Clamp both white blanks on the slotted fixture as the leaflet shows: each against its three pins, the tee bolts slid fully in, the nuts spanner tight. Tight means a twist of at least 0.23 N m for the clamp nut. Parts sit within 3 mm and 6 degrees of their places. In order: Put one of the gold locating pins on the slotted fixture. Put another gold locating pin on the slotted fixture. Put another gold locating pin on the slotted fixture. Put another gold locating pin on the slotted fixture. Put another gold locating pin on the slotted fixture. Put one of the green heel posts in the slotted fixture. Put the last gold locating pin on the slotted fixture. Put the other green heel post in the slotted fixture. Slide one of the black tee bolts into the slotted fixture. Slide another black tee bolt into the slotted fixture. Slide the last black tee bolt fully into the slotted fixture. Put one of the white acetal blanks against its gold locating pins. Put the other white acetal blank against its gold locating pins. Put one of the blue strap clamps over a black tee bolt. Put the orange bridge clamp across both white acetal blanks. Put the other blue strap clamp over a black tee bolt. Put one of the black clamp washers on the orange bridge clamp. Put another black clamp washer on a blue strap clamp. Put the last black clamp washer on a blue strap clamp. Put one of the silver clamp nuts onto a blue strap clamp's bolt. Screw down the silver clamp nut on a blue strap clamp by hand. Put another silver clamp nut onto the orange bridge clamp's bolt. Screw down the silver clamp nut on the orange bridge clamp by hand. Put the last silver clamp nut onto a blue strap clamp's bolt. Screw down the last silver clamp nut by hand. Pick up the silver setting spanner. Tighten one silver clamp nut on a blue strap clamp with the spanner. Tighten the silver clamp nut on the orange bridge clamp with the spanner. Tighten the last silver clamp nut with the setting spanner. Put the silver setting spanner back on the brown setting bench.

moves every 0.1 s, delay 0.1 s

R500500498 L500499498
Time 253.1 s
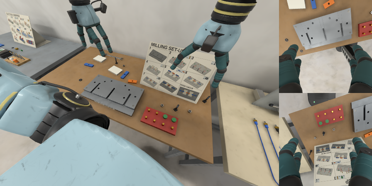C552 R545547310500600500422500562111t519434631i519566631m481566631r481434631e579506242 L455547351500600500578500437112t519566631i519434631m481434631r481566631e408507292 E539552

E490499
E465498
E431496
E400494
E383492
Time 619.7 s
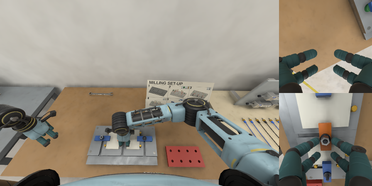C550 R481645289500600500494500600023t519480631i519520631m481520631r481481631e557583297 L389626287500600500582500442029t519523609i519477609m481477609r481523609e377549214 E500550

R495499510500422500500e491480508
R493499509500422500500e489481507
R491499507500422500500e487482506
R490499504500422500500e485484504
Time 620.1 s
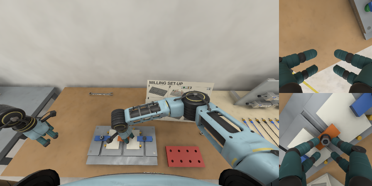C550 R480645292500600500429500570023t519480631i519520631m481520631r481480631e555576299 L389626287500600500582500442029t519523609i519477609m481477609r481523609e377549214 E500550

R489499502500422500500e485485503
R489499499500421500500e484486502
R489500497500421500500
R490500494500421500500
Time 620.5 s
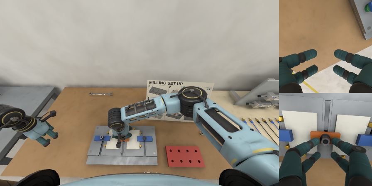C550 R476645293500600500401500483023t519480631i519520631m481520631r481480631e550571301 L389626287500600500582500442029t519523609i519477609m481477609r481523609e377549214 E500550

R491499492500422500500
R493499490500422500500
R494499489500422500500e488489500
R497499488500422500500e490490500
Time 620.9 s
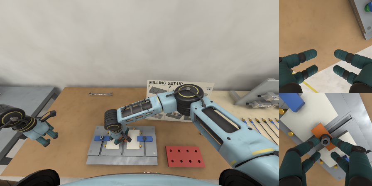C550 R473645291500600500447500415023t519480631i519520631m481520631r481480631e546568301 L389626287500600500582500442029t519523609i519477609m481477609r481523609e377549214 E500550

R499500487500425500500e493488501
R501500490500445500500
R501500494500468500500
hold
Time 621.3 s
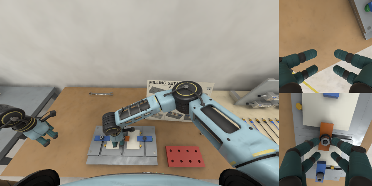C550 R472645288500600500518500402023t519480631i519520631m481520631r481480631e544565301 L389625287500600500582500442029t519523609i519477609m481477609r481523609e377549214 E500550

hold
R501499499
hold
Rt500504500i500494500m500496500r500505500
hold
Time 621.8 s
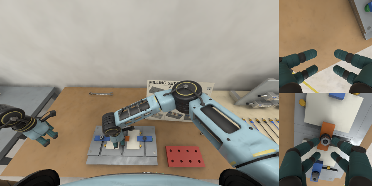C550 R472645288500600500524500403023t519480631i519520631m481520631r481480631e543564301 L389625287500600500582500442029t519523609i519477609m481477609r481523609e377549214 E500550

Rt500504500m500496500
Rt500504500i500496500m500496500r500504500
Rt500501500i500498499m500499500r500501500
Rt500506497i500488495m500491496r500510496
Rt500512494i500479490m500483492r500518491
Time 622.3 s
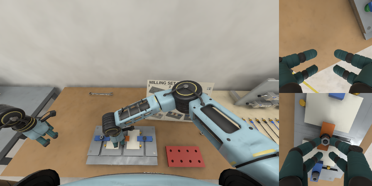C550 R472645288500600500524500403014t519485631i519515632m481515631r481486631e543564301 L389625287500600500582500442029t519523609i519477609m481477609r481523609e377549214 E500550

Rt500516493i500475487m500478489r500522488
R501499498500497500500m500484492r500515492
R502499496500483500500i500475488r500514493
R503499494500470500500
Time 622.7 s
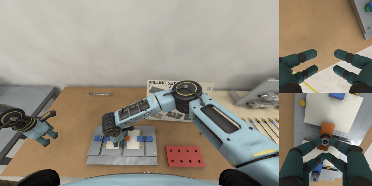C550 R472645288500600500524500403011t519486630i519513631m481506627r481495627e543564301 L389625287500600500582500442029t519523609i519477609m481477609r481523609e377549214 E500550

R503498495500471500500i500475487
R502497498500484500500
R500497503500515500500
R499497507500545500500
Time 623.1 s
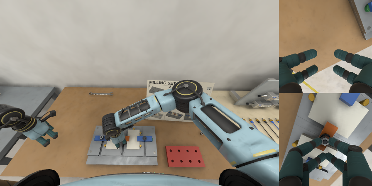C550 R473645287500600500549500413011t519486630i519513631m481506627r481495627e543564301 L389625287500600500582500442029t519523609i519477609m481477609r481523609e377549214 E500550

R499497511500566500500e503506499
R501497512500576500500e503507499
R504498512501580500500e506506500
R506498511501581500500e508507500
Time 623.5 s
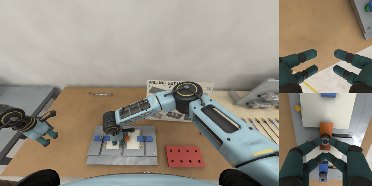C550 R472645289500600499496499400011t519486630i519513631m481506627r481495627e544566301 L389626287500600500582500442029t519523609i519477609m481477609r481523609e377549214 E500550

R509497510500581500500e509509500
R510497508500581500500i500476488m500487493r500513493e512509500
R512497506500581500500e513509500
R513497503500581499500e513510499
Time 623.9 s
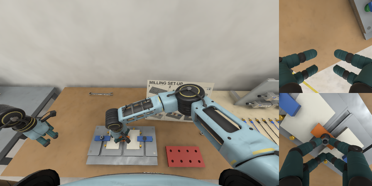C550 R474645293499600500421499439011t519486630i519513631m481506627r481495627e548569301 L389626287500600500582500442029t519523609i519477609m481477609r481523609e378549214 E500550

R514498500500581500500e514511499
R514498497499581500500e514512498
R513498495499581500500
R512497492499581500500t500514494i500477488m500488494r500512493
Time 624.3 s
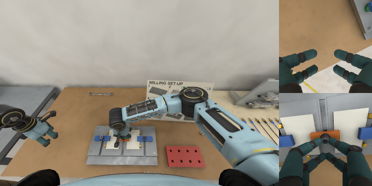C550 R477645294500600501401500510011t519486630i519513631m481506627r481495627e552572301 L389626286500600500582500442029t519523609i519477609m481477609r481523609e377549214 E500550

R510497490500581500500
R508497488500581500500
R505497487500581500500e506519492
R503498486500581500500e504520491
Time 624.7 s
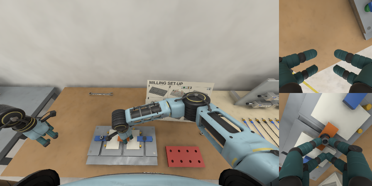C550 R481645291500600500453500588011t519486630i519513631m481506627r481495627e556578299 L389626286500600500582500442029t519523609i519477609m481477609r481523609e377549214 E500550

R500499486500581500500t500513494i500478489r500512494e501521489
R498499487500577501500e499522488
R498499490500557501500
R499499494500534501500
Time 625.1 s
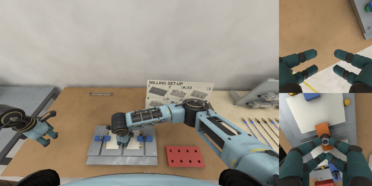C550 R481645288501600500536500593011t518486630i519513631m481506627r481495627e557584296 L389626286500600500582500442029t519523609i519477609m481477609r481523609e377549214 E500550

hold
hold
hold
Rt501514494i500477488r500512493
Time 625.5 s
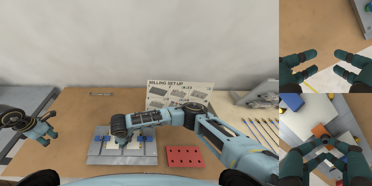C550 R481645286500600500562500579011t518486630i519513631m481506627r481495627e557587294 L389626287500600500582500442029t519523609i519477609m481477609r481523609e377549214 E500550

Rt500511496i500482492m500490495r500509495
Rt500504499i500494498m500497499r500503499
Rt500499500i500501500m500501500r500499500
Rt500497500i500503500m500503500r500497500
Rt500495500i500505500m500505500r500495500
Rt501493500i500507500m500509502r500489502
